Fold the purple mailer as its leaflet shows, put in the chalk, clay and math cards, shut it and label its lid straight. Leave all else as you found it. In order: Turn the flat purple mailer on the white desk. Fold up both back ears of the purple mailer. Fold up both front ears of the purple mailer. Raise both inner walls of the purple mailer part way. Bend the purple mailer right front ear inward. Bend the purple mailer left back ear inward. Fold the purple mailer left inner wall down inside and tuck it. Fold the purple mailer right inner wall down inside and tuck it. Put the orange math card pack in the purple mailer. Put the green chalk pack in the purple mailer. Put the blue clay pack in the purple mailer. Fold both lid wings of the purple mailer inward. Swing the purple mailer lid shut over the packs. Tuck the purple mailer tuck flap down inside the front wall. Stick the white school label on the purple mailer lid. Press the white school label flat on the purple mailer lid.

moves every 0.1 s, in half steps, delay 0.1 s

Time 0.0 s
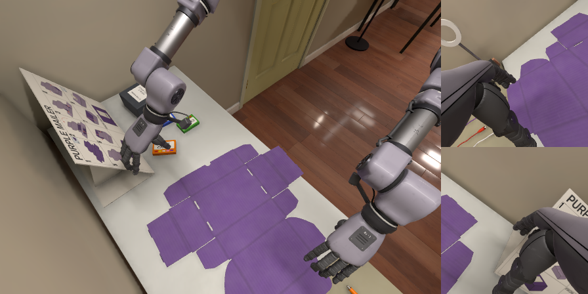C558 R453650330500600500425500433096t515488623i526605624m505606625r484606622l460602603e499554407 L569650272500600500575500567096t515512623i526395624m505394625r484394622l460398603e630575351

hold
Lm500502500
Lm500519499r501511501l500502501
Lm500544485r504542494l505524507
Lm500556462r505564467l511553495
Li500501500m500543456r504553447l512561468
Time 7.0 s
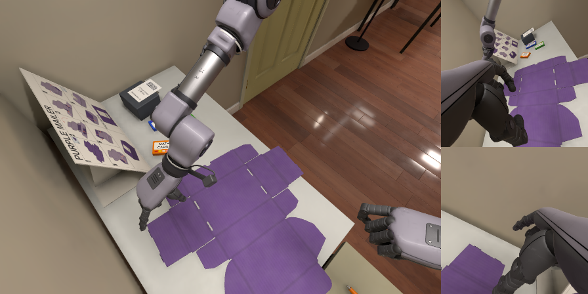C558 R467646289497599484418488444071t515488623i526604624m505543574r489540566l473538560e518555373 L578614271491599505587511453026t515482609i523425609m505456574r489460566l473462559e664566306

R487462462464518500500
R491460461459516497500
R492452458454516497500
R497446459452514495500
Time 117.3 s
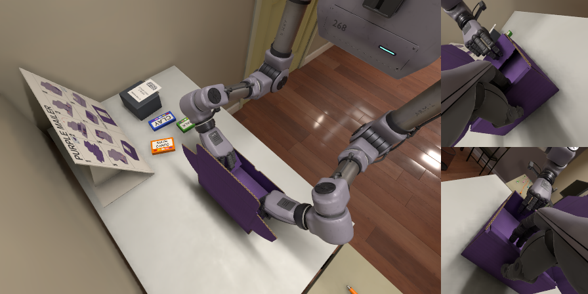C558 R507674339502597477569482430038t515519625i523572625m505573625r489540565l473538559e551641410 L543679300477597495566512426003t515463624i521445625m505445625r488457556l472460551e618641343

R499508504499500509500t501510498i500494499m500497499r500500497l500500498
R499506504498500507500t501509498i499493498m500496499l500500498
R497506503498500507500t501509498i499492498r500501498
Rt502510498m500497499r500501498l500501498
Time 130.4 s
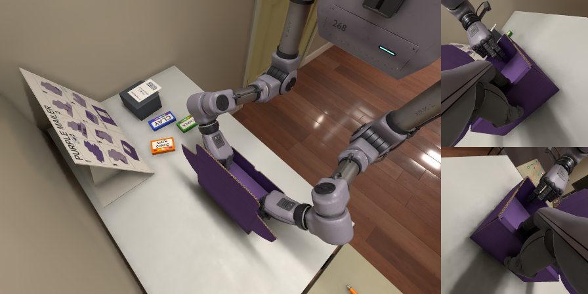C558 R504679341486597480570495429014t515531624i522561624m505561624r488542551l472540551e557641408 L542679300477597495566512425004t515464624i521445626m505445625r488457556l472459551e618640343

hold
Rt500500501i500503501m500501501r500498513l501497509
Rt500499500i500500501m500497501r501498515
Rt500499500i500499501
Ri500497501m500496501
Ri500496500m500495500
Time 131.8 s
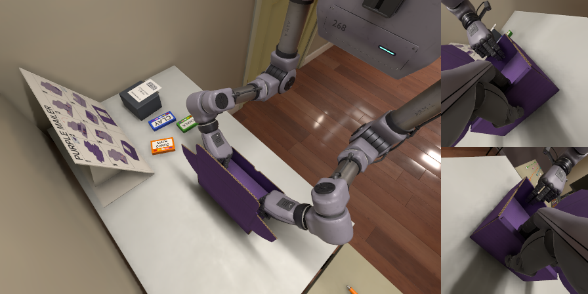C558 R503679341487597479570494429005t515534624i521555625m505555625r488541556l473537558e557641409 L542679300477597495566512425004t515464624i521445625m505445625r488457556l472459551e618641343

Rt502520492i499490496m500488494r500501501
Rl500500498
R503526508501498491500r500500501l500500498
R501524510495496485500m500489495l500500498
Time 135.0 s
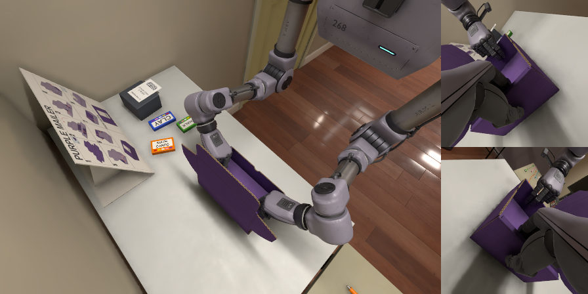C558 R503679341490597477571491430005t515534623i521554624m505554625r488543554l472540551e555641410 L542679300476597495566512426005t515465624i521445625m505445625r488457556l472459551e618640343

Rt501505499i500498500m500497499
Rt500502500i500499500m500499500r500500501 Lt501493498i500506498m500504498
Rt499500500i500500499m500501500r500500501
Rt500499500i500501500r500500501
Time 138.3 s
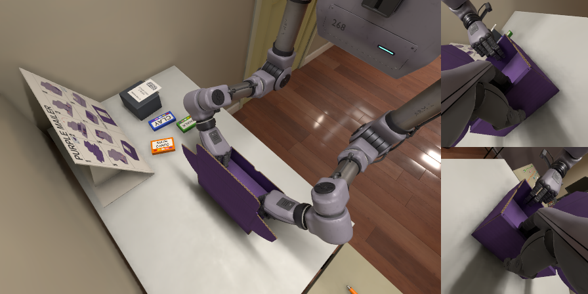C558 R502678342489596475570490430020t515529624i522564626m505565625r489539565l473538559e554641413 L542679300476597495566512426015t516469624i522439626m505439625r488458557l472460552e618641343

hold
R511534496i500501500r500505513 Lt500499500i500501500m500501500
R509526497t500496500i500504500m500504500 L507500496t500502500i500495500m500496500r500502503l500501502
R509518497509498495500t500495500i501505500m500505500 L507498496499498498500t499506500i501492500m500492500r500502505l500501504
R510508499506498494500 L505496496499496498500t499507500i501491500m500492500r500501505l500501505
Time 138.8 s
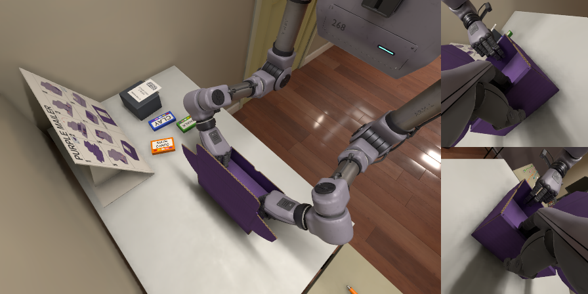C558 R502678342489596475570490430021t515529624i522565626m505565625r489540566l473538559e554641413 L543679300476597495566512425015t516469624i522439626m505439625r488458557l472460552e618641343

R508500499506498492500t500499500i500501500m500501500r500504511 L504494499t499500500i500499500m500499500r500501505l500501504
R504486499506496485500t500497500i500503500m500502500r500502508 L503480497510500499500t500501500i500499500m500499500r500500505l500501503
R501476497504496480500m500502500r500501505 L502468495518502498500t500503500i500497500m500497500l500501502
R497480497501498485500r500498498 L500476494515502499500m500495500r500500502
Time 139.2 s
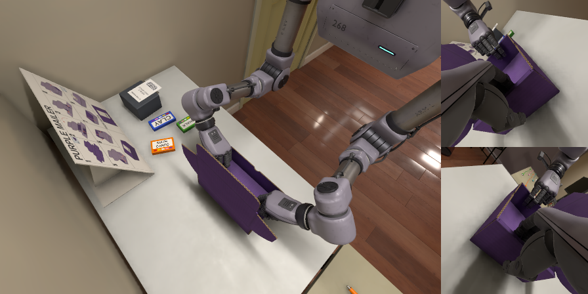C558 R503676342496597477571487430029t515525624i522569626m505569625r489543577l473538559e551641412 L543677299478597497567513427025t515473625i522433626m505433625r489460564l473462558e618641341

R496492501r500496492 Lt500504500l500500501
Rr500497489
Rr500498492
Rr500500495
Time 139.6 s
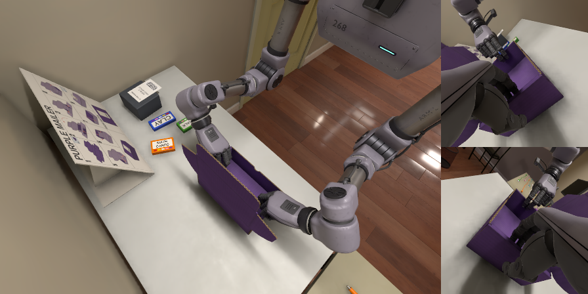C558 R503673342502597478570483431034t515522624i523571626m505571625r489540571l473538559e547641413 L543673299478598503566517427034t515478624i523429626m505428625r489460566l473462559e619641337

hold
L499502503
R497502499 L495502504
hold
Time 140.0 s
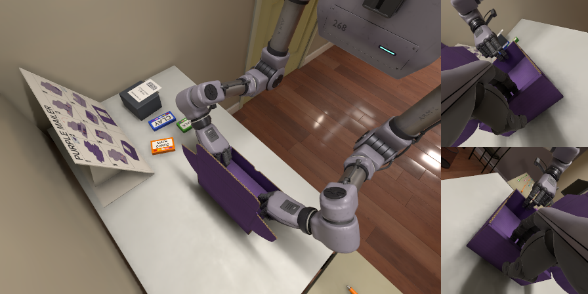C558 R503673342502597478570483431034t515522624i523571626m505571625r489540566l473538559e547641413 L543673299478597503566517427034t515478624i523429626m505428625r489460566l473462559e619641337

hold
hold
R500474500504500492500t500499500i500501500m500501500 L502482499506500498500
R496450501508500487500t500496500i500504500m500505500 L504462499513500495500t500501500i500499500m500499500
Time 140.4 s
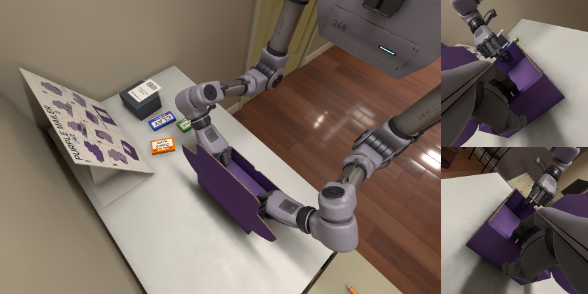C558 R503674342502597478570482431034t515522624i523571626m505571625r489540566l473538559e546641413 L543673299478597503566517427034t515478624i523429626m505428625r489460566l473462559e618641338

R491440499509498484500 L509448495519498494500t500504500i500496500m500496500
R494446500509498484500m500503500 L523442492520494495500t500508500i501492500m500493500
R498466501507500489500 L544444487517488501500t500508500i501492500m500492500
L563452485512482504500
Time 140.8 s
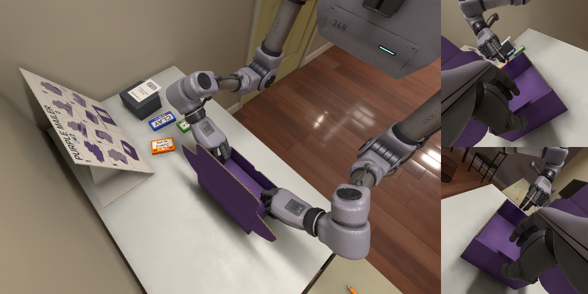C558 R502662342513598484569479430042t514519624i523575626m505576626r489540566l473538559e539639411 L545663299481597514569523431041t515481624i523425626m505425625r489460566l473462559e621641330

R504502501 L573454484509476508500
L573456484507476508500
L563462485507480508500
R495500504501502502500t501499501i500501500m500501500 L549470490506484506500
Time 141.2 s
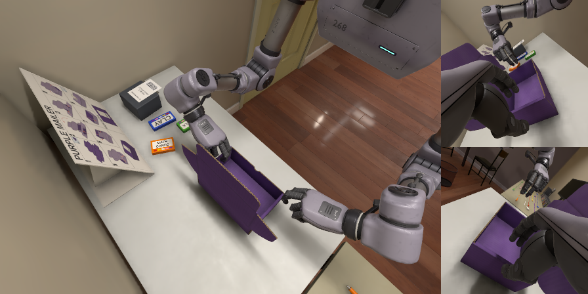C558 R502660342515598485568479430042t514518624i523575626m505576626r489540566l473538559e538639411 L559652295475595517577530445052t514487624i524420626m505419625r489460566l473462559e651636316

R472496531503512503500t501495501i500505500m500504500 L526484495
R447490560508524504500t500492500i501508500m500508500 L508496499
R430488574508528504500t500490500i501510500m500510500 L497502503501498502500
R430492566508528504500t500488500i501511500m500511500
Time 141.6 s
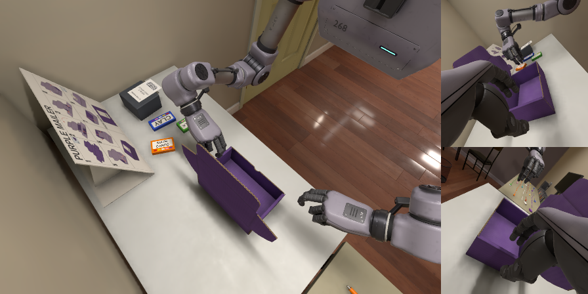C558 R497659349512598487561482423050t515515625i523580626m505579626r489540566l473538559e533639420 L566648294471594518580534451052t514487624i524420626m505419625r489460566l473462559e668626307

R426496550508526504500t500488500i501511500m500511500
R417500537508526504500t500489500i501510500m500510500
R407504523506524506500
R405506511506522506500
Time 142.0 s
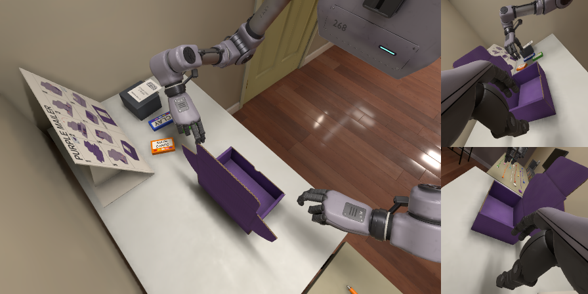C558 R480658361507599491545489411077t515501625i525593626m505593626r489540566l473538559e520632438 L566648294470594518581534452052t514487624i524420626m505419625r489460566l473462559e669626307

R404508503506522504500
R403512501506520504500m500501500
R418526502506516504500
R439542502505514502500
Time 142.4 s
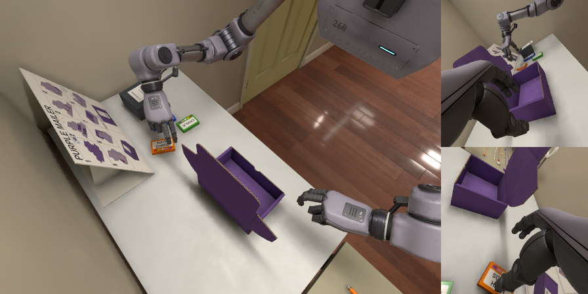C558 R458660363503600494530494405084t515497625i525596626m505596626r489540566l473538559e510628435 L566648294470594518581534452052t514487624i524420626m505419625r489460566l473462559e669626307

R470552500
R491554499
R501536497
hold
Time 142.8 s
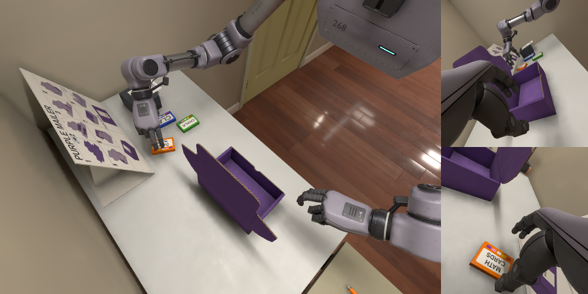C558 R450670363502600496524496403084t515497625i525596626m505596626r489540566l473538559e509628429 L566648294471594518581534452052t514487624i524420626m505419625r489460566l473462559e669626307

R500502500501500502500
R500500500
R502506499m500499500
R499534498t500501500
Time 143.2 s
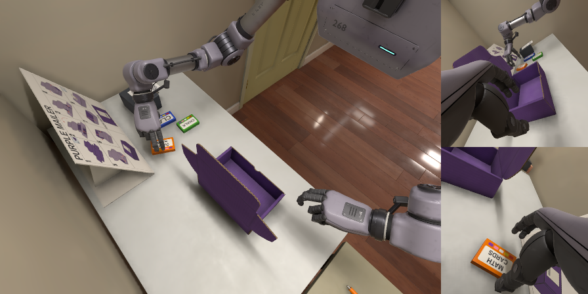C558 R450672363501600497524497403084t515497625i525596626m505596626r489540566l473538559e509628429 L566648294471594518581534452052t514487624i524420626m505419625r489460566l473462559e669626307

R495560498500498500500t500506501i500498500m500497500r500500498l500500499
R497564499t500501500i500499500m500499500r500500501l500500501
R498550501t500502500m500498500r500501500l500500499
R501526502t500497499m500501500r500500501l500500501
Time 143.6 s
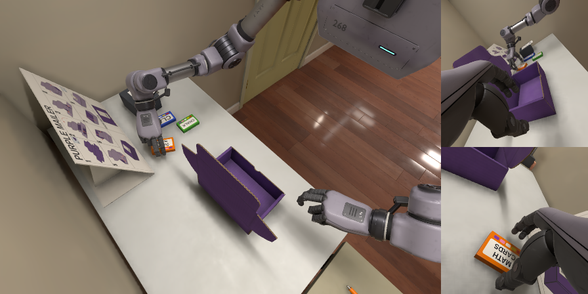C558 R449682363501600497525496403079t515500625i525595626m505594626r489540565l473538559e510629425 L566648294471594518581534452052t514487624i524420626m505419625r489460566l473462559e669626307

R500508500t500499500m500500499
Rt500499500m500501500
Rm500499500
Rt500504499i500497499m500495500
Rt500508500i499493500m500491500
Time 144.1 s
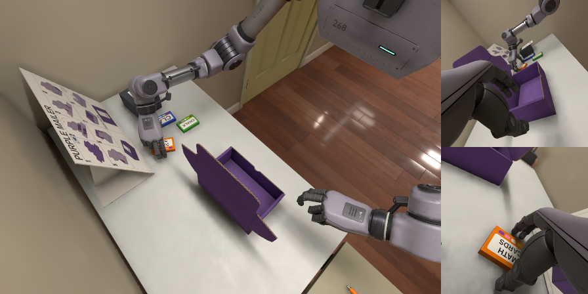C558 R449686363501600497525496403081t515498625i525595626m505595625r489540566l473538560e510629424 L566648294471594518581534452052t514487624i524420626m505419625r489460566l473462559e669626307

Rt500510500i499490500m500489500
Rt500511500i499489500m500489500
Rt500510500i499489500m500489500
Rt500509500i499490500m500489500
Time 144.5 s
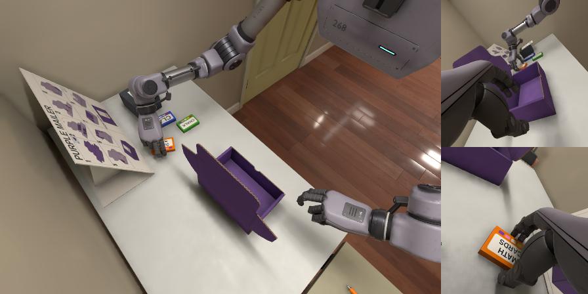C558 R449686363501600497525497403061t515508625i524585626m505583625r489540566l473538560e510629424 L566648294471594518581534452052t514487624i524420626m505419625r489460566l473462559e669626307

Rt500504500i499489500m500501500
Rt500502500i500500499m500500499
Rt501507499i500500499m500498499r500500498l500500498
Rt501510499i500499499m500495499r500500497
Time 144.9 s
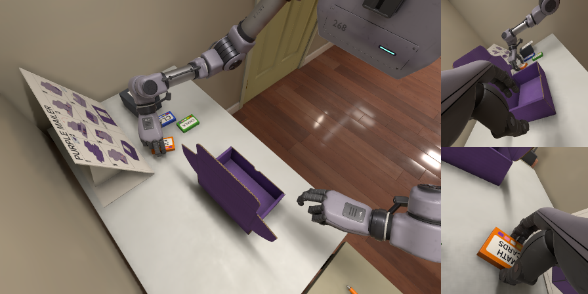C558 R449686363501600497525497403053t514511625i523578626m505579625r489540566l473538560e510629424 L566648294471594518581534452052t514487624i524420626m505419625r489460566l473462559e669626307

Ri500496500l500500497
Ri500494500m500494499r500500497
Rr500500497l500500498
Rl500500498
